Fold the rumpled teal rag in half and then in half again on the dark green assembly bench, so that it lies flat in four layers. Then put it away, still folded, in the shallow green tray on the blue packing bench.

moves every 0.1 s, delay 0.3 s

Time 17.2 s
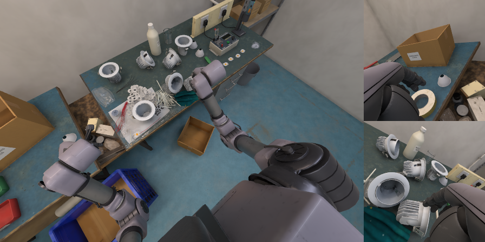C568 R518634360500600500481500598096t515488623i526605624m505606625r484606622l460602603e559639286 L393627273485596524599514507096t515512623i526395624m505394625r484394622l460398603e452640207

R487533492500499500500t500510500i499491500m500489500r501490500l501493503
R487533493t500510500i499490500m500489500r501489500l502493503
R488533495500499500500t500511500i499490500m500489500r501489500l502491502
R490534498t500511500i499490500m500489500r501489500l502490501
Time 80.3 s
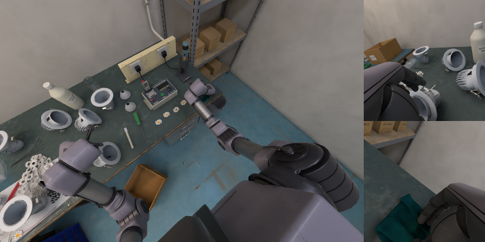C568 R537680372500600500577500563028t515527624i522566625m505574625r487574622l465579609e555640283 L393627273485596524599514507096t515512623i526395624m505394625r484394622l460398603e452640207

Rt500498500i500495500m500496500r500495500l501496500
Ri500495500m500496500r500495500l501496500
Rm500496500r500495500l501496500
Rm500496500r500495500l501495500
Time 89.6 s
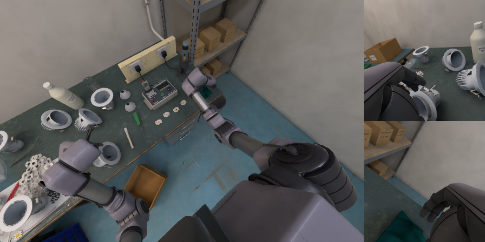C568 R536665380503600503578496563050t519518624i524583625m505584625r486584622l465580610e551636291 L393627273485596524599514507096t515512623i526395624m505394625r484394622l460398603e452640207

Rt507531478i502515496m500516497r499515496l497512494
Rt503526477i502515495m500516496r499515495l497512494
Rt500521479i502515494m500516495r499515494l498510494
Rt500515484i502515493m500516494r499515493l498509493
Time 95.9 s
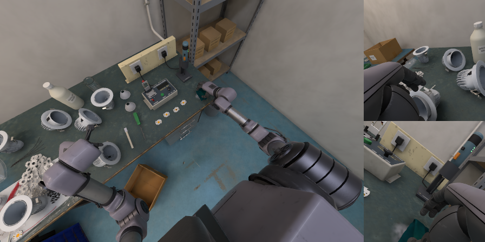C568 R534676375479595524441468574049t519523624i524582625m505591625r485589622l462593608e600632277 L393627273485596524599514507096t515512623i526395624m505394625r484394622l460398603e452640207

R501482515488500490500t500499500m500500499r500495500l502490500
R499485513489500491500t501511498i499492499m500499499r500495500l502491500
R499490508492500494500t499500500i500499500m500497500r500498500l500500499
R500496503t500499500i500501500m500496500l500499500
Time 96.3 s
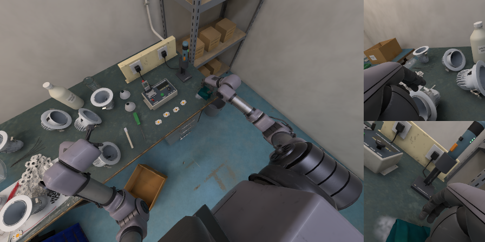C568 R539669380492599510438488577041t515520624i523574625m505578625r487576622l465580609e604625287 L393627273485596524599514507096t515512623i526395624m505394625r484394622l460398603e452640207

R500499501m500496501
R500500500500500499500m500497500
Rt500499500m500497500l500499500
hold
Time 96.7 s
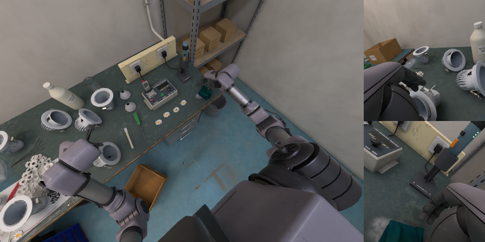C568 R539665382500600500437499578037t515522624i523572625m505577625r487573622l466576609e597625294 L393627273485596524599514507096t515512623i526395624m505394625r484394622l460398603e452640207

R500502499500498500500
R500506497500494500500
R501511496500490501500
R501514495500486501500
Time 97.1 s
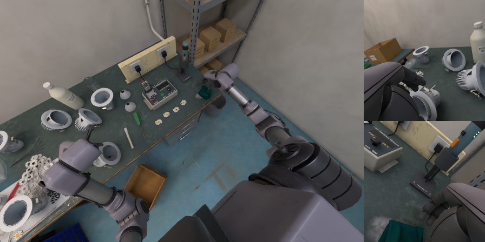C568 R539665382500600500437500578038t515521624i523573625m505574625r487573622l466574609e596625294 L393627273485596524599514507096t515512623i526395624m505394625r484394622l460398603e452640207

R501516495500486500500
R501521495500488500500
R500524496500491500500
R501523498
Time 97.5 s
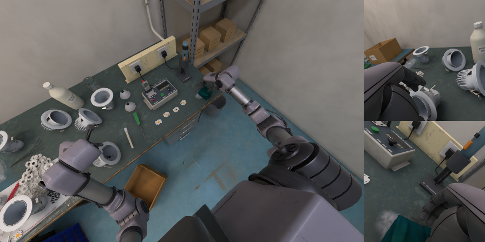C568 R539670381500600501425500567038t515521624i523573625m505573625r487573622l466574609e598624294 L393627273485596524599514507096t515512623i526395624m505394625r484394622l460398603e452640207

R500520500
R500515501500500500500
R500509500
R500504500
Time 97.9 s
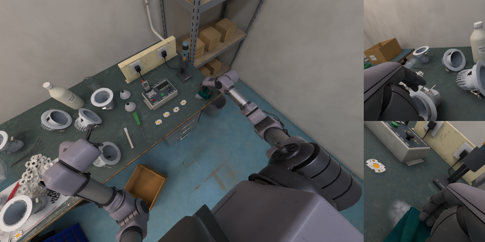C568 R539680379500600500419500558038t515521624i523573625m505573625r487573622l466574609e595626294 L393627273485596524599514507096t515512623i526395624m505394625r484394622l460398603e452640207

hold
hold
Rr500498500l500499500
R501503499t500504500i500497500m500497500r500495500l501495500
R501504499i500496500m500496500r500494500
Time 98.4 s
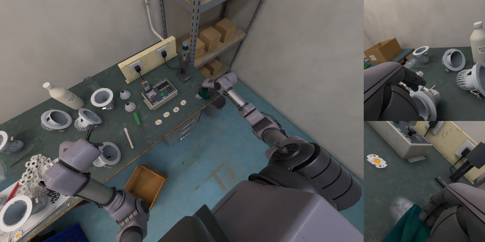C568 R539682380500600501419499558037t515520624i523572625m505573625r487573622l466574609e593627293 L393627273485596524599514507096t515512623i526395624m505394625r484394622l460398603e452640207

Rt500505500r500494500l501495500
R501505498t500505500i500496500m500496500r501494500l501495500
R501505498t500505500i500496500m500496500r501494500l501495500
Rt500505500r501494500l501495500
Rt500506500i500496500m500496501r501494500l501495500
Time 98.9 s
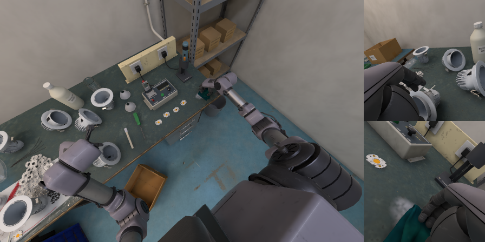C568 R539682380499600501419499558033t515522624i523570625m505569625r487567622l467569609e593628293 L393627273485596524599514507096t515512623i526395624m505394625r484394622l460398603e452640207

Rt500506500i500496500m500496501r501494500l501495500
Rt500506500i500496500m500496500r501494500l501495500
Rt500507500i500495500m500495500r501494500l501495500
Rt500507500i500495500m500495500r501494499l501495500
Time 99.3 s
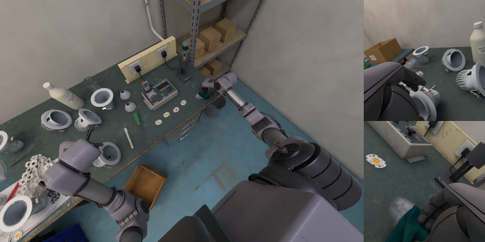C568 R539682380500600501419499558026t515525625i522567625m505565625r488559622l469563609e593628293 L393627273485596524599514507096t515512623i526395624m505394625r484394622l460398603e452640207

Rt500508499i500495500m500495500r501494499l501495500
Rt500508499i499494500m500495500r501494500l501495500
Rt501508499i499494500m500495500l501495500
Rt501507500i499494500m500495500r500497500l501495500
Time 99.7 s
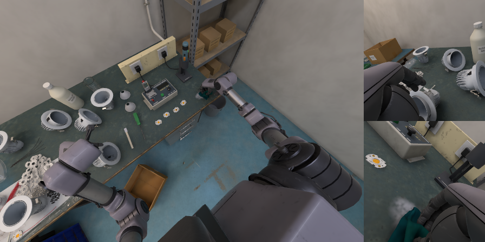C568 R539682380500600501419499558016t514530625i522562626m505560625r489552622l470556609e593628293 L393627273485596524599514507096t515512623i526395624m505394625r484394622l460398603e452640207

Rt501507499i500498499m500494499l501496500
Rt500502499m500494499
Rm500494499
Rt501509498i500495499m500498499r500502500l500502500
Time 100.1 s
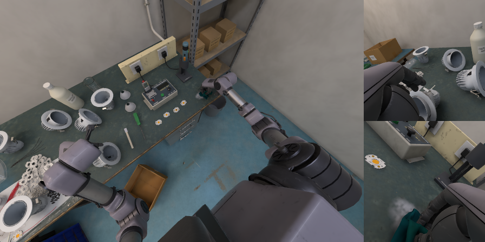C568 R539682380499600501419499558007t515535625i521559626m505556626r489547622l471550610e593628293 L393627273485596524599514507096t515512623i526395624m505394625r484394622l460398603e452640207

Rt503524492i499488496m500495497
Rt505536484i498482493m500492495
Rt505540479i498479491m500489494
hold
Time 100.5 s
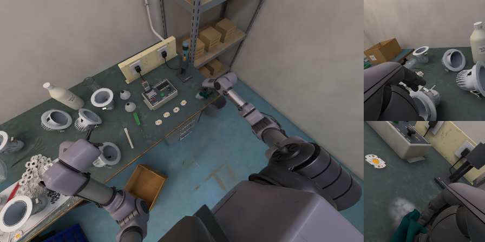C568 R539682380499600501419499558006t515535625i521558625m505554626r489548622l471550609e593628293 L393627273485596524599514507096t515512623i526395624m505394625r484394622l460398603e452640207

Rt505537480
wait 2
R501493498
R501483497
R501469499
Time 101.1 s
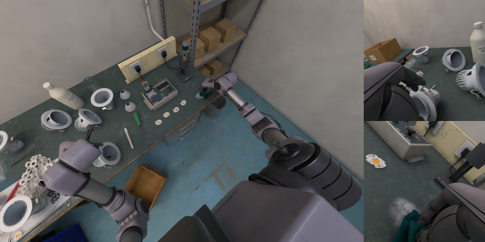C568 R539682380499600501419499558001t515540624i521557626m505555625r489549622l471551609e593628293 L393627273485596524599514507096t515512623i526395624m505394625r484394622l460398603e452640207

R500458500
R500449501
R500447500
R500448500
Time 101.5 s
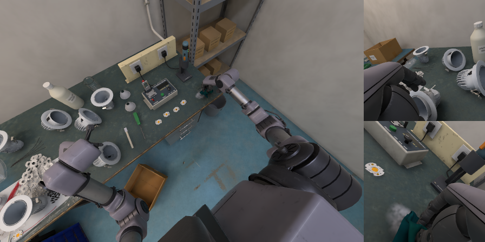C568 R539673379500600501419499558001t515540624i521557626m505555626r489549622l471551610e597625294 L393627273485596524599514507096t515512623i526395624m505394625r484394622l460398603e452640207

R500450500
R500458500
R500469500
R500483500
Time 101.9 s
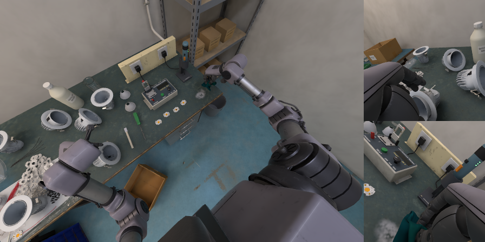C568 R539651379500600501419500559001t515540624i521557626m505555626r489549622l471551610e606614300 L393627273485596524599514507096t515512623i526395624m505394625r484394622l460398603e452640207

hold
hold
hold
hold
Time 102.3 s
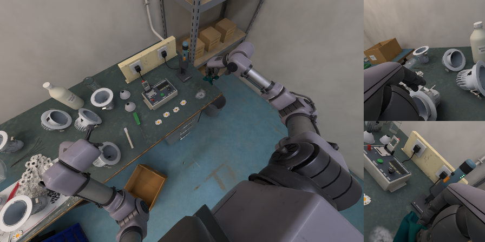C568 R539639379500600500419500558001t515540624i521557626m505555626r489549622l471551610e611604304 L393627273485596524599514507096t515512623i526395624m505394625r484394622l460398603e452640207

B500503500
B500508500
B500514500
B501519500
B501524500
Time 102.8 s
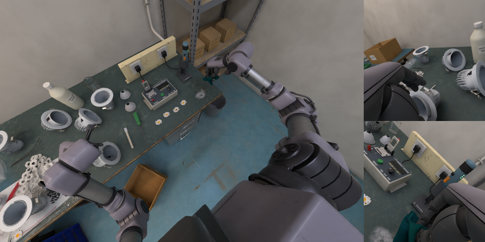C568 R540639380500600500419500558001t515540624i521557626m505555626r489549622l471551610e611604304 L393627273485596524599514507096t515512623i526395624m505394625r484394622l460398603e452640207

B501529500
B501533500
B501538500
B501542500
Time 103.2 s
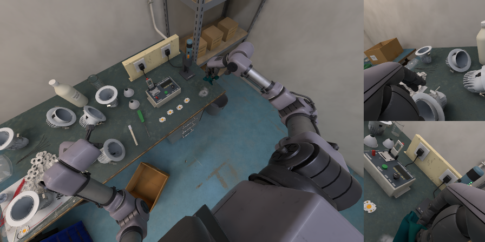C568 R539640380500600500419500558001t515540624i521557626m505555626r489549622l471551610e612604305 L393627273485596524599514507096t515512623i526395624m505394625r484394622l460398603e453640208

B501545500
B501549500
B501554499
B501557499
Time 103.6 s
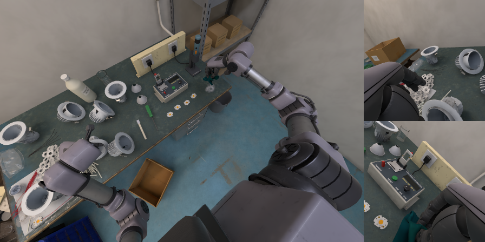C568 R539640379500600500419500558001t515540624i521557626m505555626r489549622l471551610e613604305 L393627273485596524599514507096t515512623i526395624m505394625r484394622l460398603e454640209

B502560500
B502562500
B502566500
B501568500
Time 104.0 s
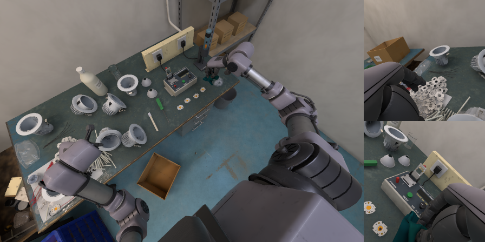C568 R539640379500600500419500558001t515540624i521557626m505555626r489549622l471551610e614604306 L393627273485596524599514507096t515512623i526395624m505394625r484394622l460398603e454640209

B501570500
B502573500
B502574500
B502575500
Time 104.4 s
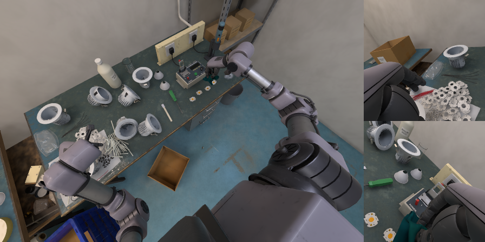C568 R539640379500600500419500558001t515540624i521557626m505555626r489549622l471551610e614604306 L393627273485596524599514507096t515512623i526395624m505394625r484394622l460398603e455640210

B502575499
B502576499
B502576500
B502576500
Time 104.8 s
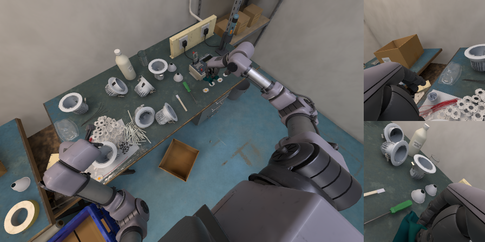C568 R539640379500600500419500558001t515540624i521557626m505555626r489549622l471551610e614604307 L393627273485596524599514507096t515512623i526395624m505394625r484394622l460398603e455640210

B502575500
B502575500
B502574500
B502573499
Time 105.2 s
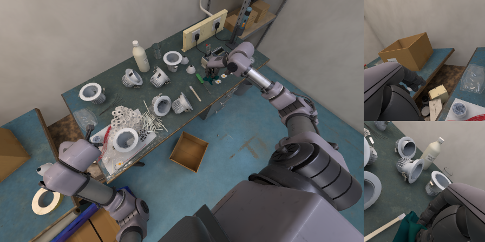C568 R539640379500600500419500558001t515540624i521557626m505555626r489549622l471551610e614604307 L393627273485596524599514507096t515512623i526395624m505394625r484394622l460398603e455640210

B502571499
B502569500
B501565500
B501562500
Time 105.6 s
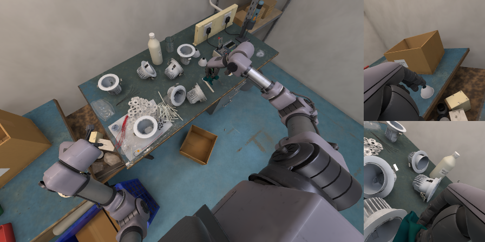C568 R539640379500600500419500558001t515540624i521557626m505555626r489549622l471551610e614604307 L393627273485596524599514507096t515512623i526395624m505394625r484394622l460398603e455640210

B502561500
B502558500
B501554500
B501551500
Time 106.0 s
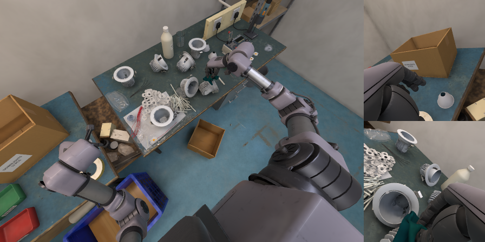C568 R539640379500600500419500558001t515540624i521557626m505555626r489549622l471551610e614604306 L393627273485596524599514507096t515512623i526395624m505394625r484394622l460398603e454640209

B501547500
B501542500
B501538500
B501534499
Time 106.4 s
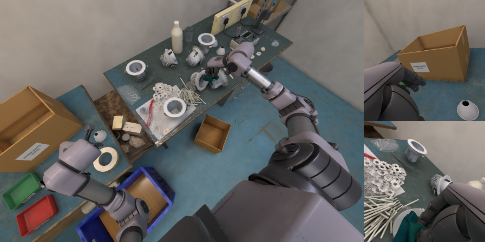C568 R539640379500600500419500558001t515540624i521557626m505555626r489549622l471551610e613604306 L393627273485596524599514507096t515512623i526395624m505394625r484394622l460398603e454640209

B501529499
B501524500
B500519500
B500514500
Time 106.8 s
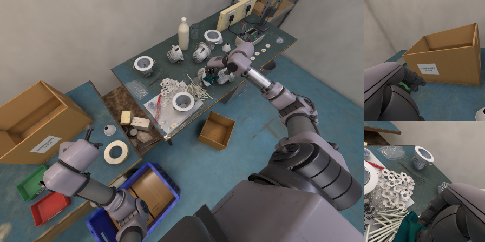C568 R539640379500600500419500558001t515540624i521557626m505555626r489549622l471551610e612604305 L393627273485596524599514507096t515512623i526395624m505394625r484394622l460398603e453640208

B500509500
hold
B500503500
B500506500
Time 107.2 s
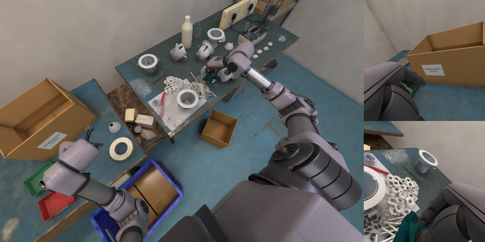C568 R539640379500600500419500558001t515540624i521557626m505555626r489549622l471551610e612604304 L393627273485596524599514507096t515512623i526395624m505394625r484394622l460398603e452640208

B501511500
B501516500
B501521500
B500526500
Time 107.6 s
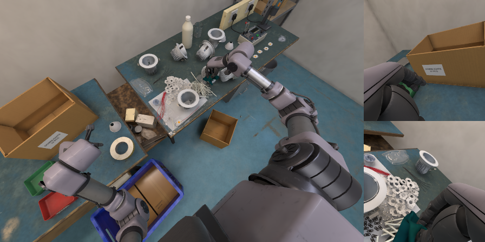C568 R540640380500600500419500558001t515540624i521557626m505555626r489549622l471551610e611604304 L393627273485596524599514507096t515512623i526395624m505394625r484394622l460398603e452640207

B500530500
B501535501
B501539501
B501543500
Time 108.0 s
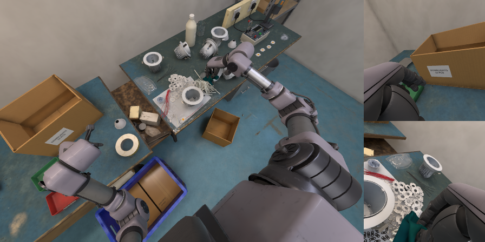C568 R539640380500600500419500558001t515540624i521557626m505555626r489549622l471551610e612604305 L393627273485596524599514507096t515512623i526395624m505394625r484394622l460398603e453640208

B501548500
B502552500
B502555500
B501557500
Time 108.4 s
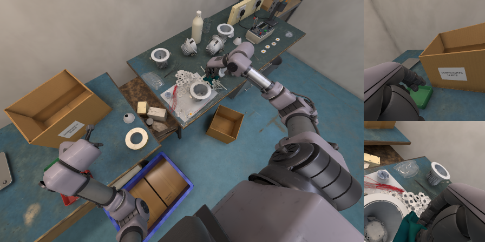C568 R539640380500600500419500558001t515540624i521557626m505555626r489549622l471551610e613604306 L393627273485596524599514507096t515512623i526395624m505394625r484394622l460398603e454640209

B501562500
R499501498 B501564501
B502568501
B502570500
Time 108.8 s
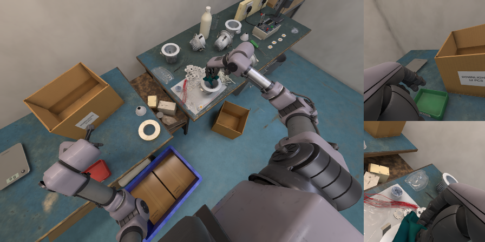C568 R539640380500600500419500558001t515540624i521557626m505555626r489549622l471551610e613604306 L393627273485596524599514507096t515512623i526395624m505394625r484394622l460398603e454640209

B502570500
B502572500
B502574501
B502577501
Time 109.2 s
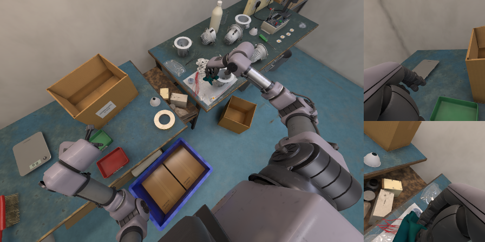C568 R539640379500600500419500558001t515540624i521557626m505555626r489549622l471551610e614604306 L393627273485596524599514507096t515512623i526395624m505394625r484394622l460398603e455640210

B502576500
B502577500
B502576500
B502576501
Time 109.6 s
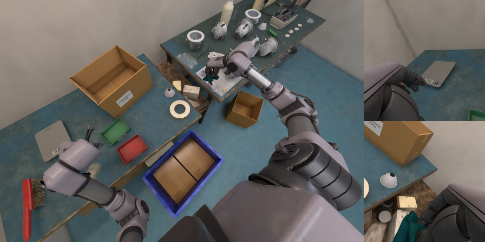C568 R539640379500600500419500558001t515540624i521557626m505555626r489549622l471551610e615604307 L393627273485596524599514507096t515512623i526395624m505394625r484394622l460398603e455640210

B501575500
B501575500
B502575500
B502574501
